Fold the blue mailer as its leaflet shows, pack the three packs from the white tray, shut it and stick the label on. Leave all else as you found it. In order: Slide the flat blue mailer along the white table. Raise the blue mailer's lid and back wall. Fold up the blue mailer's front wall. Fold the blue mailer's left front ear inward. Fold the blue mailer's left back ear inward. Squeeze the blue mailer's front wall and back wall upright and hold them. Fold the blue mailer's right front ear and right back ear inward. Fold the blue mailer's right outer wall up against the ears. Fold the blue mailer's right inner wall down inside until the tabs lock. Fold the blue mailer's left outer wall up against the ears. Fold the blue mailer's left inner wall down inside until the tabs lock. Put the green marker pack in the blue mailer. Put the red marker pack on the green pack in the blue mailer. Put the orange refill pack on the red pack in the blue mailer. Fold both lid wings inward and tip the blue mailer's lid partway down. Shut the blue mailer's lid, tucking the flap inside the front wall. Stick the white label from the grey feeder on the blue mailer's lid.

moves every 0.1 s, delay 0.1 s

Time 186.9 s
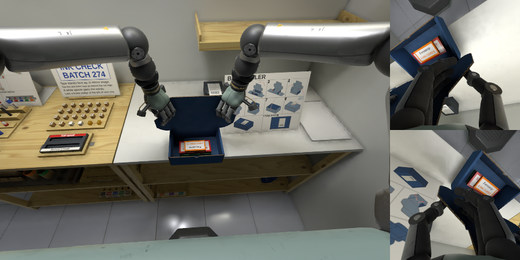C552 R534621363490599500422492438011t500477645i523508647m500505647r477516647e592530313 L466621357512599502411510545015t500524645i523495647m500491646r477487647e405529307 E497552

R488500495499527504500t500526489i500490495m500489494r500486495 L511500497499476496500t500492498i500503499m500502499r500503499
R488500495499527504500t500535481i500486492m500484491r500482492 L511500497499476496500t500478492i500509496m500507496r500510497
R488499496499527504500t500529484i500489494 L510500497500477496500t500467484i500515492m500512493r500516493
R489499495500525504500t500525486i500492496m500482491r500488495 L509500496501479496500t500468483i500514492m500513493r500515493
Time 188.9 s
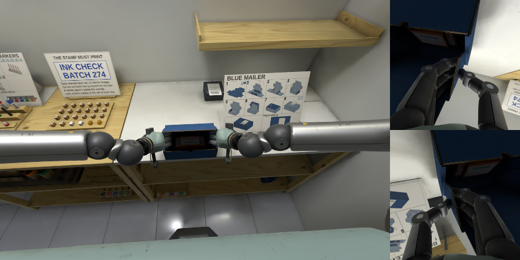C552 R521636351465564568406478473000t500487642i523501644m500501645r477504644e621563295 L466636347526564572404522515000t500513642i523500645m500498644r477496644e372561286 E497552

R500500500
hold
hold
R500499499500500500500t500522489i500483489m500480488
hold
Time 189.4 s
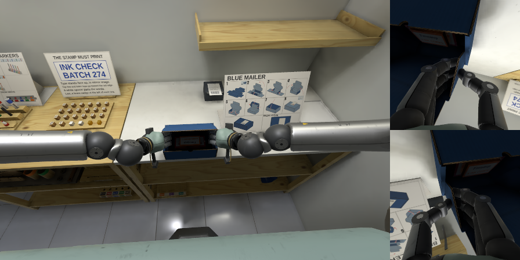C552 R521636351465564568406478473000t500487642i523501644m500501645r477504644e621563295 L466636347526564572404522515000t500513642i523500645m500498644r477496644e372561285 E497552

hold
Lt500478488i500519488
R500500499t500514494i500489493m500488493r500498499
R501502500499499499500t500502499i500498499m500498499r500499500
R502503500499498499500t500499500i500501500m500501500r500501500
hold
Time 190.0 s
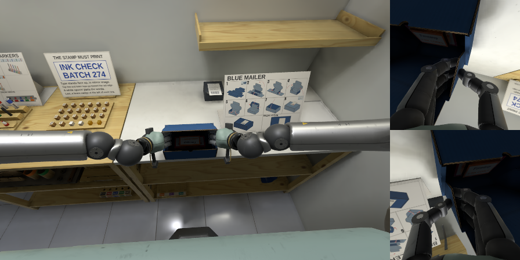C552 R521636351465565568406478473000t500487642i523502644m500503645r477505644e621563296 L466636347526564572404522515000t500513642i523500645m500498644r477496644e372561285 E497552

Rt500499500i500500499r500501499
Rt500498500m500500499 Li500520487m500516491r500508496
Rt500495500i500502499m500503499r500504500
Rt500488502i500512501m500512500r500513502
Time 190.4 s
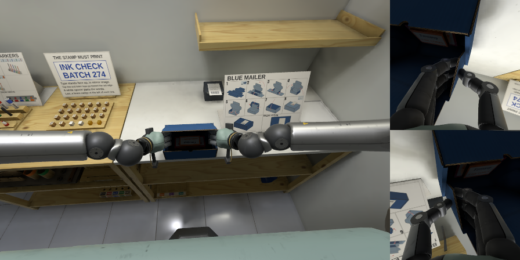C552 R521637351465565567407478472002t500485642i523504644m500505646r477507644e621563295 L466636347526564572404522515000t500513642i523500645m500498644r477496644e372561285 E497552

Rt500485502i500523501m500518499r500518502
Rt500484502i500524502m500523501r500518502
Rt500484501i500519501m500519501r500515501
Rt500485501i500513501m500515501r500513501
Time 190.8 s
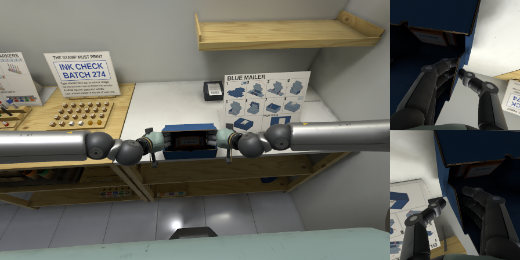C552 R521637351465565567406478472030t500473644i523522645m500520645r477522646e621563295 L466636347526564572404522515000t500513642i523500645m500498644r477496644e372561285 E497552

Rt500486501i500511501m500512501r500513501
Rt500486500i500511500m500512500r500512500 Lt500478489i500521487r500507497
Rt500490500i500509500m500509500r500509500
Rt500495500
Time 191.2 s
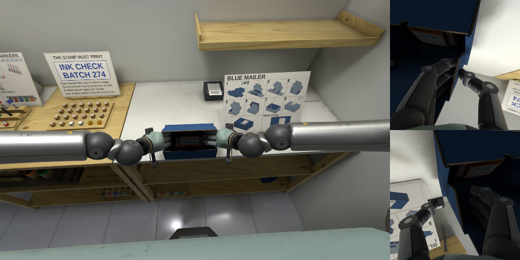C552 R521637351465565567407478472066t500455645i523539647m500539647r477539647e621563295 L466636347526564572404522515000t500513642i523500645m500498644r477496644e372561285 E497552

Rt500499500r500503500
Rt500501500i500501500
Rt500502500
Rt500503500
hold
R500499498
R501494493500499501500
R503483479500495503500 Li500521485m500516490
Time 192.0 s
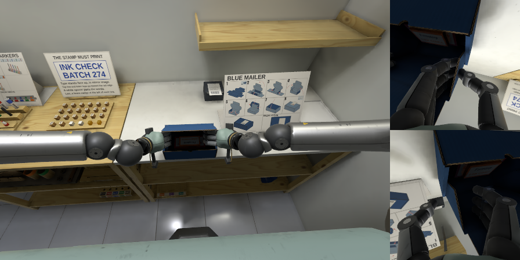C552 R521637351465565567407478472070t500454645i523543646m500543646r477543647e621563295 L466636347526564572404522515000t500513642i523500645m500499644r477496644e372561285 E497552

R510475471498491502500
R523478477492489497500
R533484489486487492500
R537487499483487488500
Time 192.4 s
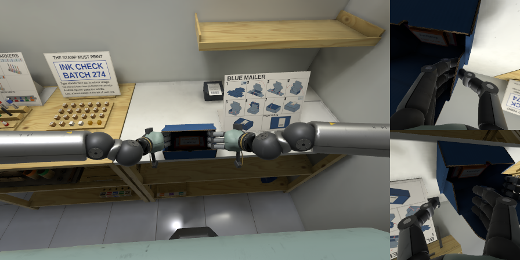C552 R526629342457568559411476462070t500455645i523543646m500543646r477543647e630557285 L466636347526564572404522515000t500513642i523501645m500499644r477496644e372561285 E497552

R533488505484485485500e497471504
R519488509490481485500
R506487513496478486500
R499486515498476487500 Li500522486r500506498
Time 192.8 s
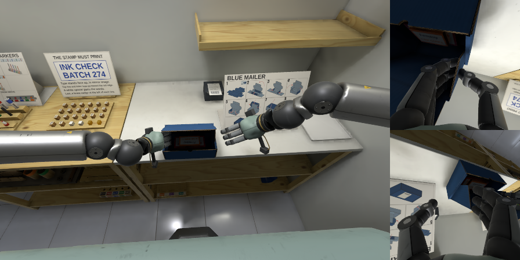C552 R538624342460584536416482449070t500455645i523543646m500543646r477543647e630546284 L466636347526564572404522515000t500513642i523501644m500499644r477496644e372561285 E497552

R496485516498476486500
R496486515497477486500
R496486515497476487500
R496486515498476488500
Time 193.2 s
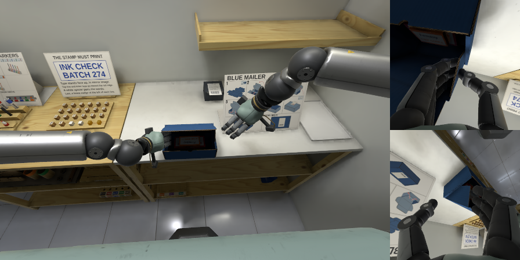C552 R538619348468593519438495422070t500455645i523543646m500543646r477543647e620537296 L466636347526564572404522515000t500513642i523501645m500499644r477496644e372561285 E497552

R496486515499476487500e462475525
R495486515498476487500e457470523
R494486514498476487500e453467519
R494487513498476487500e452471516 Lt500479490i500522485
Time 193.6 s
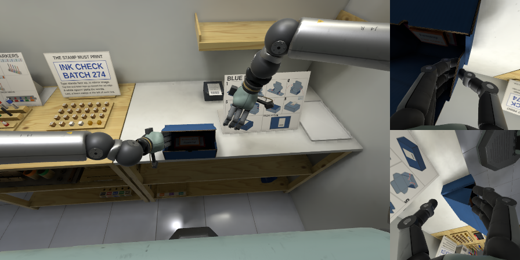C552 R537612355484599505474501403070t500455645i523543646m500543646r477543647e604527306 L466636347526564572404522515000t500513642i523501645m500499644r477496644e372561285 E497552

R488489510499479489500e451474513
R475492506499486493500e453480511
R463495501500494496500e457491511
R456498498e460499511
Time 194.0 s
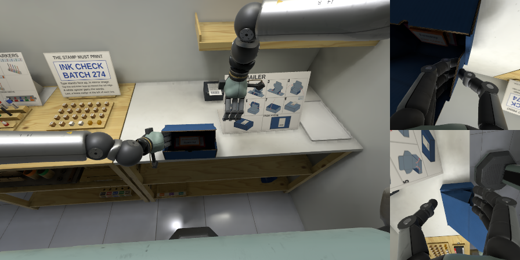C552 R533608360498600500503500400070t500455645i523543646m500543646r477543647e584515311 L466636347526564572404522515000t500513642i523501645m500499644r477496644e372561284 E497552

R454500496e462503510
R454501495500500500500e462504508
R454503492e463505507
R458510486e470508506
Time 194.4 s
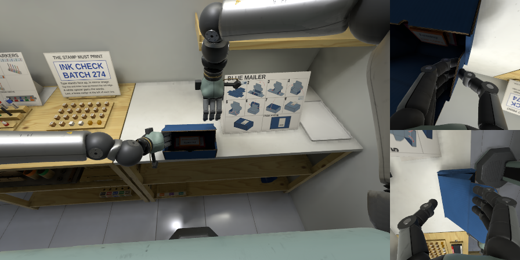C552 R514607359501600500506500400070t500455645i523543646m500543646r477543647e567515315 L466636347526564572404522515000t500513642i523501645m500499644r477496644e372561284 E497552

R468512484 Li500523484
R486506490
R498501497
hold
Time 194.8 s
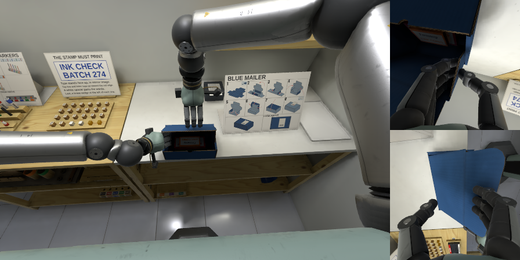C552 R498611354501600500506500400070t500455645i523543646m500543646r477543647e558518317 L466636347526564572404523515000t500513642i523501644m500499644r477496644e373561285 E497552

hold
hold
hold
R502499499
R503498499
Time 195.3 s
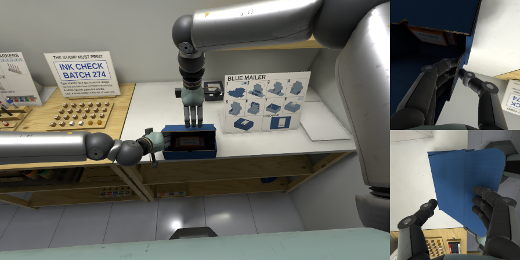C552 R498611354501600500506500400070t500455645i523543646m500543646r477543647e558518317 L466636347526564572404523515000t500513642i523501644m500499644r477496644e372561284 E497552

hold
hold
hold
L501499499500500500500
R501500499
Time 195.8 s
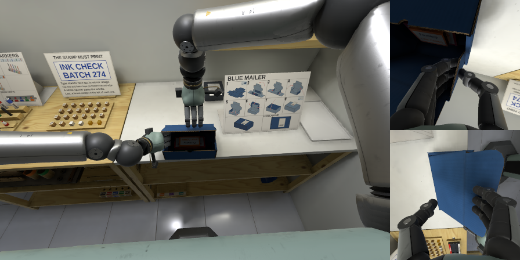C552 R498611354501600500506500400070t500455645i523543646m500543646r477543647e558518317 L466636347526564572404523515000t500513642i523501644m500499644r477496644e372561284 E497552

hold
hold
L501501499t500485494i500517489m500512494r500504498
L501502499t500496498i500505497m500504498r500501499
L500503499499501501500t500501500i500499500m500499500r500499500
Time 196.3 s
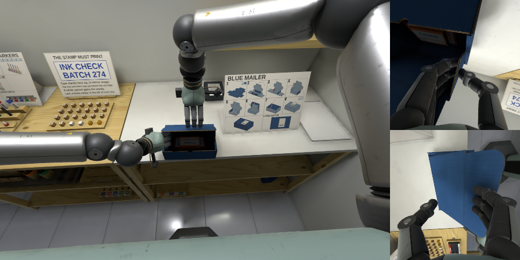C552 R498611354501600500506500400070t500455645i523543646m500543646r477543647e558518317 L466636347526563573404523515000t500514642i523501644m500499644r477496645e372561284 E497552

L500503499
Lt500501500r500499500
Lt500501500i500500499m500500499r500499500
Lt500503500i500498499m500497499r500496500
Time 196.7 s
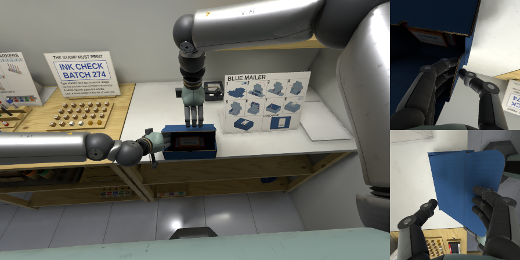C552 R498611354501600500506500400070t500455645i523543646m500543646r477543647e558518317 L466637347526564572404522515001t500515643i523499645m500497645r477495645e372561284 E497552

Lt500510501i500489500m500488501r500489501
Lt500516502i500483501m500479502r500484502
Lt500516502i500478502m500479502r500483501
Lt500515502i500479502m500483502r500484501
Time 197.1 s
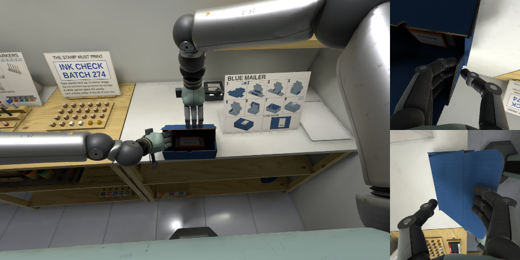C552 R498611354501600500506500400070t500455645i523543646m500543646r477543647e558518317 L466637347526564572404522515018t500523643i523490645m500487645r477486646e372561284 E497552

Lt500514501i500482501m500486501r500486500
Lt500513500i500485500m500488500r500486500
Lt500513500i500487500m500488500r500487500
Lt500513500i500487500m500488500r500487500
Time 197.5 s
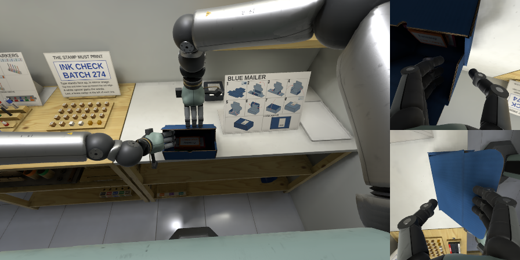C552 R498611354501600500506500400070t500455645i523543646m500543646r477543647e558518317 L466637347526564572404522515050t500537645i523470647m500469647r477470647e372561284 E497552

Lt500513500i500488500m500488500r500488500
Lt500513500i500488500m500488500r500488500
Lt500513500i500488500m500488500r500488500
Rr500501500 Lt500514500i500488500m500488500r500488500
